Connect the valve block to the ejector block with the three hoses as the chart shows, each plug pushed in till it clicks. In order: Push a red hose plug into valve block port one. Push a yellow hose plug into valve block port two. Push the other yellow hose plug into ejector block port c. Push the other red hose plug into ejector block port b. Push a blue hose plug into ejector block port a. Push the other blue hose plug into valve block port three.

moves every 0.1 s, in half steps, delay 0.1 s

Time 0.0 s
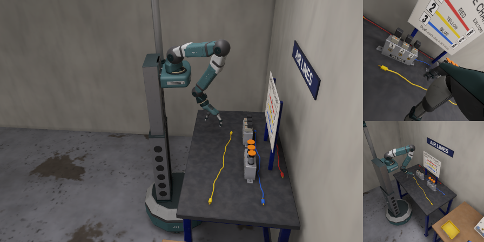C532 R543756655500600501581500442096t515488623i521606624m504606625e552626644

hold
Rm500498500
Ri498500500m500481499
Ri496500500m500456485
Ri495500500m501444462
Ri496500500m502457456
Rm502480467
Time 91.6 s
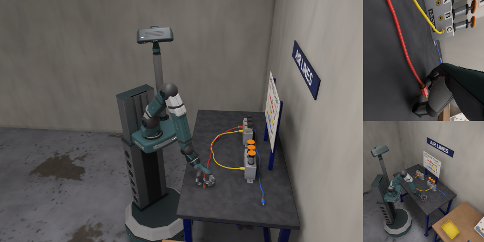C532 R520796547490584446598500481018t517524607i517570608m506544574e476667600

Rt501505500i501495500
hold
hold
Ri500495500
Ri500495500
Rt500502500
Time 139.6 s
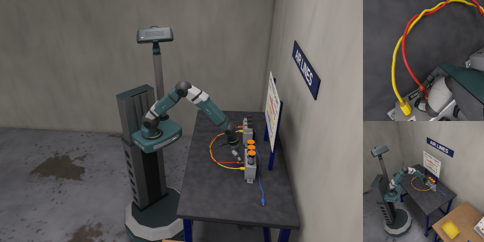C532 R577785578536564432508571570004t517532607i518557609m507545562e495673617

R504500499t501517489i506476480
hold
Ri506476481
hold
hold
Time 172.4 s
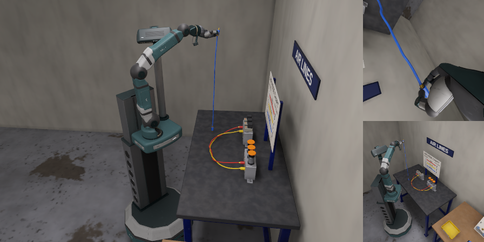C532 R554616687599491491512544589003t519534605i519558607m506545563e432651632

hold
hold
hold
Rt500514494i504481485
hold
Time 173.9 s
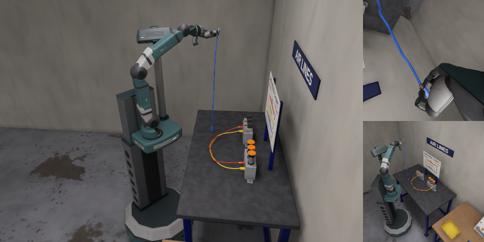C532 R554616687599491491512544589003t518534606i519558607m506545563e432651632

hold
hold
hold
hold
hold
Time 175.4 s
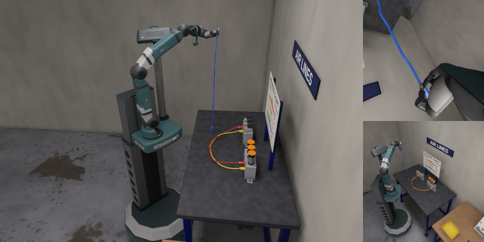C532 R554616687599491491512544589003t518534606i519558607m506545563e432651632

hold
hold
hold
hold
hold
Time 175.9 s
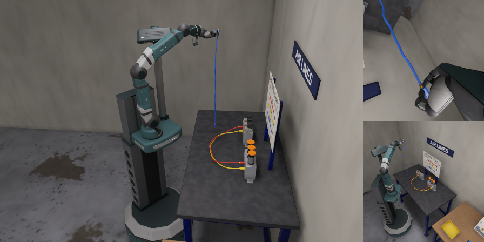C532 R554616687599491491512544589003t518534606i519558607m506545563e432651632

hold
hold
hold
hold
hold
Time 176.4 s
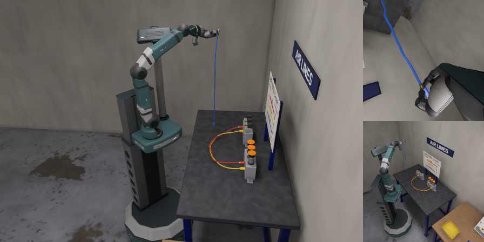C532 R554616687599491491512544589003t518534606i519558607m506545563e432651632

hold
hold
hold
hold
hold
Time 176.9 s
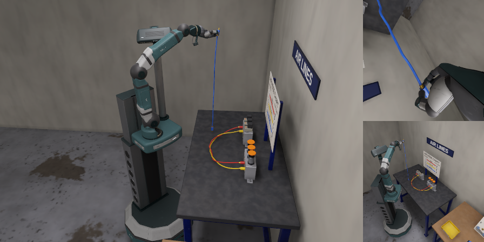C532 R554616687599491491512544589003t518534606i519558607m506545563e432651632

hold
hold
hold
hold
hold
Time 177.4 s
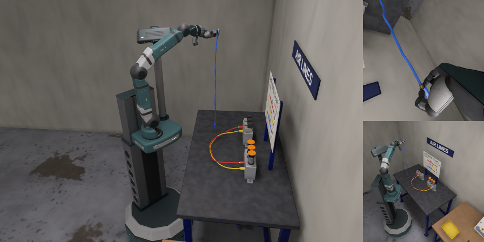C532 R554616687599491491512544589003t518534606i519558607m506545563e432651632

hold
hold
Rt502514494
hold
hold
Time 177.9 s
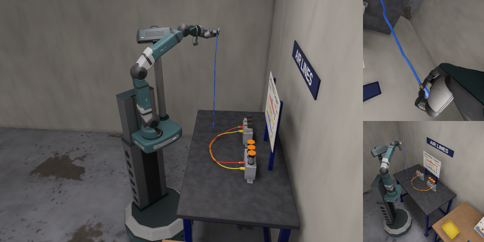C532 R554616687599491491512544589003t518534606i519558607m506545563e432651632

hold
hold
hold
hold
hold
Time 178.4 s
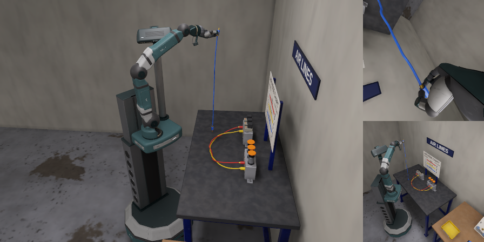C532 R554616687599491491512544589003t518534606i519558607m506545563e432651632

hold
hold
hold
hold
hold
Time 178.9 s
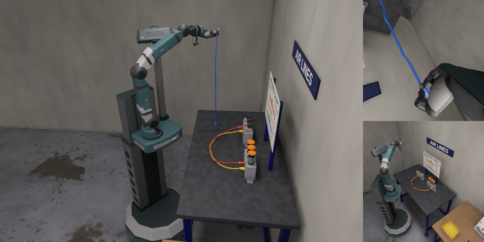C532 R554616687599491491512544589003t518534606i519558607m506545563e432651632

hold
hold
hold
hold
hold
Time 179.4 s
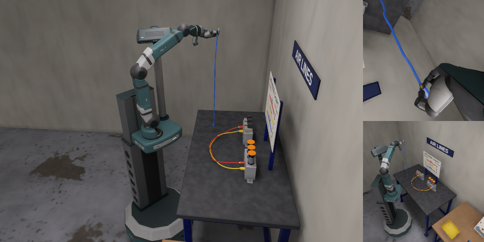C532 R554616687599491491512544589003t518534606i519558607m506545563e432651632

hold
hold
hold
hold
hold
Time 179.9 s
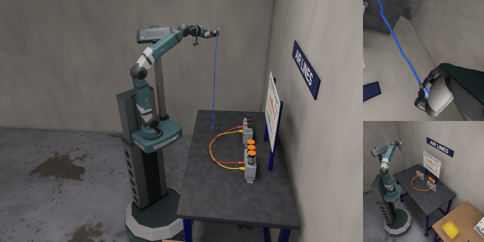C532 R554616687599491491512544589003t518534606i519558607m506545563e432651632

hold
hold
hold
hold
hold
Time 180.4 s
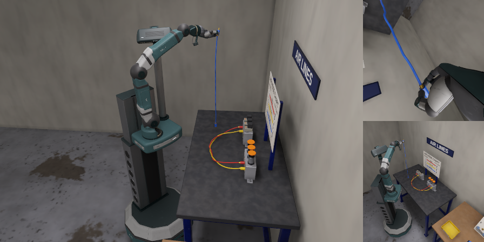C532 R554616687599491491512544589003t518534606i519558607m506545563e432651632

hold
hold
hold
hold
hold
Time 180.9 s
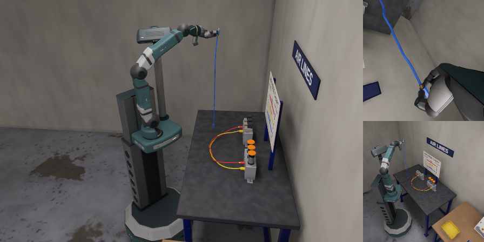C532 R554616687599491491512544589003t519533606i519558607m506545563e432651632

hold
hold
hold
hold
hold
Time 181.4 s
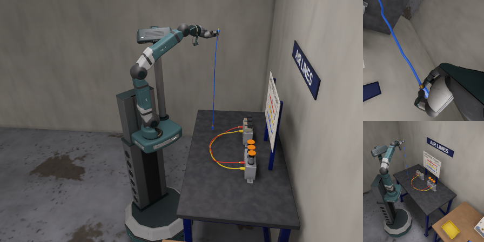C532 R554616687599491491512544589003t519533606i519558607m506545563e432651632

hold
hold
hold
hold
hold
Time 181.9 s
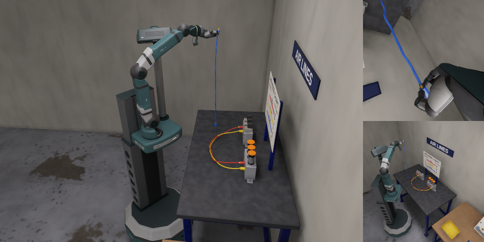C532 R554616687599491491512544589003t519533606i519558607m506545563e432651632

hold
hold
hold
hold
hold
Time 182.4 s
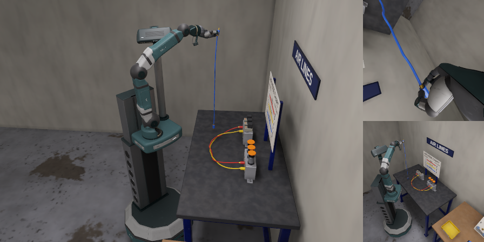C532 R554616687599491491512544589003t519533606i519558607m506545563e432651632

hold
hold
hold
hold
hold
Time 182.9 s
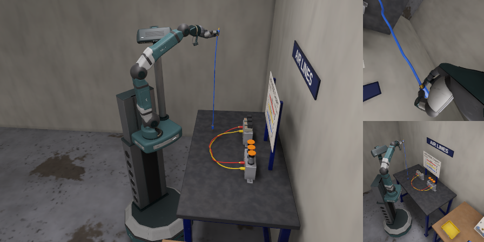C532 R554616687599491491512544589003t519533606i519558607m506545563e432651632

hold
hold
hold
hold
hold
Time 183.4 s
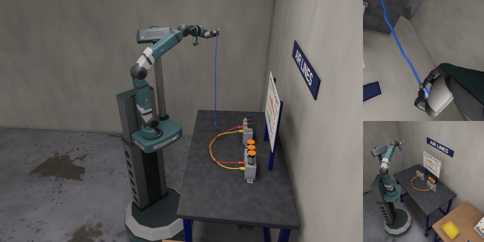C532 R554616687599491491512544589003t519533606i519558607m506545563e432651632

hold
hold
hold
hold
hold
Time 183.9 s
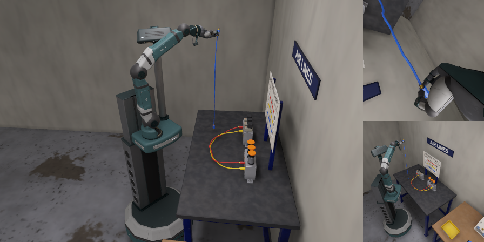C532 R554616687599491491512544589003t519533606i519558607m506545563e432651632

hold
hold
hold
hold
hold
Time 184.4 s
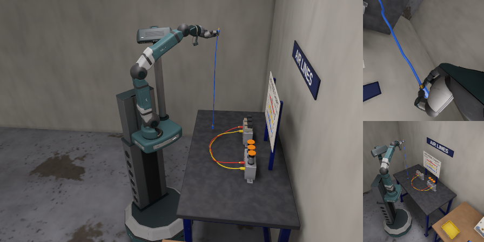C532 R554616687599491491512544589003t519533606i519558607m506545563e432651632

hold
hold
hold
hold
hold
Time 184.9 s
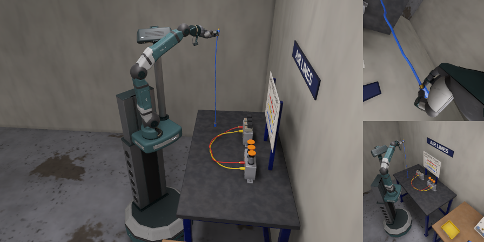C532 R554616687599491491512544589003t519533606i519558607m506545563e432651632

hold
hold
hold
hold
hold
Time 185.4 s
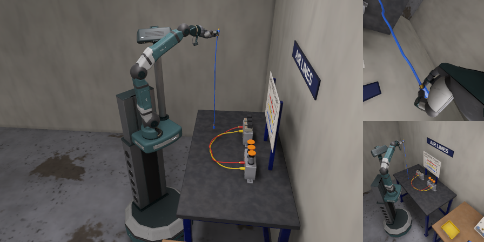C532 R554616687599491491512544589003t519533606i519558607m506545563e432651632

hold
hold
hold
hold
hold
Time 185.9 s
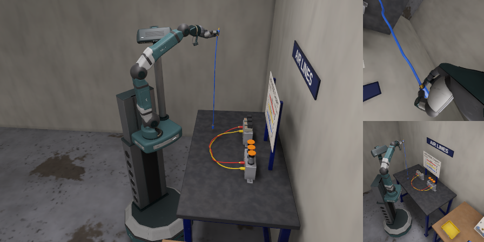C532 R554616687599491491512544589003t519533606i519558607m506545563e432651632

hold
hold
hold
hold
hold
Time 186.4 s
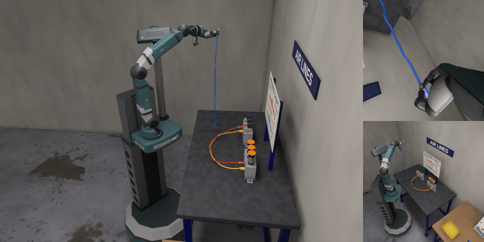C532 R554616687599491491512544589003t519533606i519558607m506545563e432651632

hold
hold
hold
hold
hold
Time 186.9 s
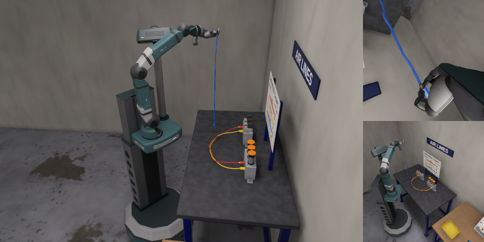C532 R554616687599491491512544589003t519533606i519558607m506545563e432651632

hold
hold
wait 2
R506502497501502496500
R516506496504502490500
R527512498508504483500
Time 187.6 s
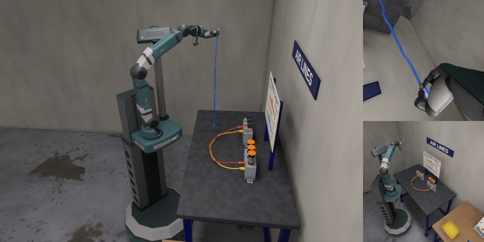C532 R554616687599491491512544589003t519533606i519558607m506545563e432651632

R535516501513504476500
R540520517514500472500t501514493i504483487
R537520536515496470500
R526522559514492474500t501515492i504482486
R515526573511488480500
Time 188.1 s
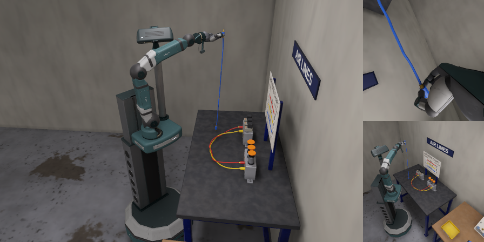C532 R563619690595471488521530593003t519533606i518558607m506545563e432651633

R505532578508486486500
R501540571503488491500
R499554544499492501500
R497564509493498510500
R495572465489506517500
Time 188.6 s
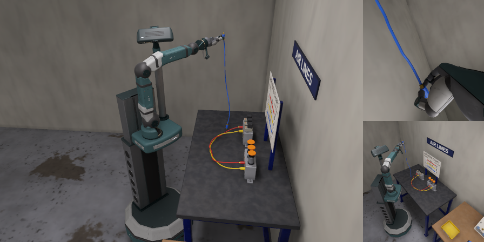C532 R566628707592462494515523596003t519533606i519558607m506545563e438650635

R497576432486512523500
R499580412485516527500
R502584404485518530500
R506588402486520531500
R509592405488520530500
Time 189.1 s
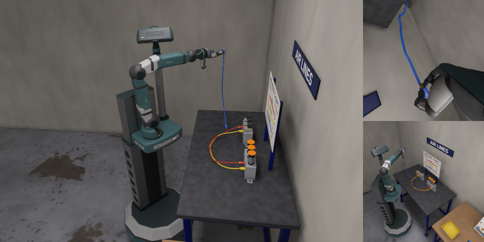C532 R565650690597480488518537591003t519533606i519558607m506545563e430651631

R512598408489520528500
R511602412490520527500
R505604412492520526500
R501604411493520524500
R495606411495520523500
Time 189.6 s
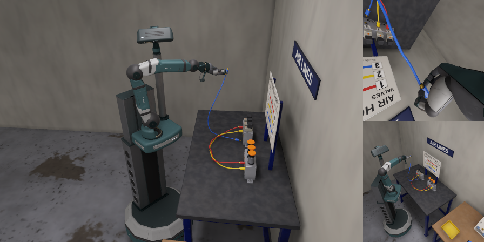C532 R567676667596502473522551583003t519533606i519558607m506545563e427652632

R491606412495520520500
R491604415496520518500
R494604415496520521500
R495606417497520525500
R497606418496520527500
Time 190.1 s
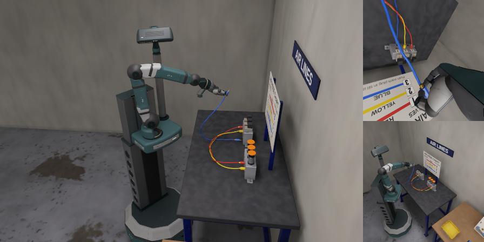C532 R565704645589517458526558577003t519533606i519558607m506545563e428651635

R495604419497518528500
R495604419497518531500
R495602422499518533500
R495602422500518534500
R494602421500518534500
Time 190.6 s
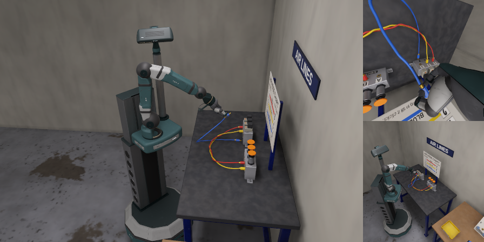C532 R563732625574537444521566572003t519533606i519558607m506545563e443650637

R494604421503518534500
R497602424505516532500
R498600428503516531500
R507592433504512527500
R518584442503510523500
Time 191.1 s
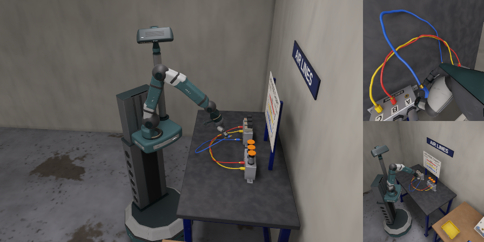C532 R561760606551558436511570571003t519533606i519558607m506545563e466654632

R531576454503508517500
R541566464503506511500
R541554473503504508500
R538546478501502507500
R527532484t500513494i504483488
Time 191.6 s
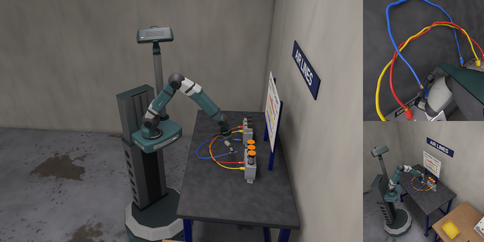C532 R569780594537566435505569573003t519533606i519558607m506545563e487665625

R515520490500500503500t500511495i504485489m500500499
R507508496t499507497i502488492
Rt499504499i502491494
hold
Rt501504498
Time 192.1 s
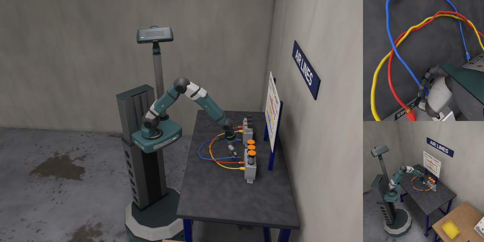C532 R573785592535567435504568573003t517533606i524557607m506545562e493670623

hold
hold
hold
R503498500503510497500
R508498500507522496500
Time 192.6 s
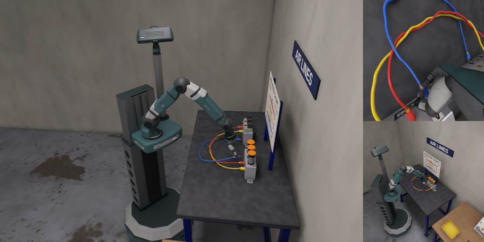C532 R573785592535567435504568573004t518532607i519558607m506545562e493670623

R514500500510528496500
R516500498510528496500
R513498498506518497500
R510498499
R504500501500502500500
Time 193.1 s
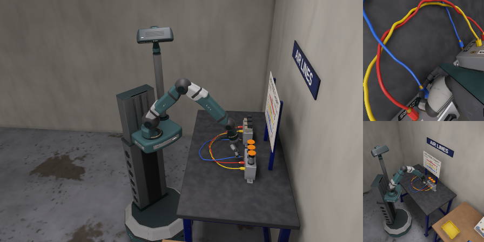C532 R576784592524571433521563575004t518532607i519558607m506545562e495672622

hold
hold
R499500499500500500500
hold
Rt501506496i502491495m500500501
hold
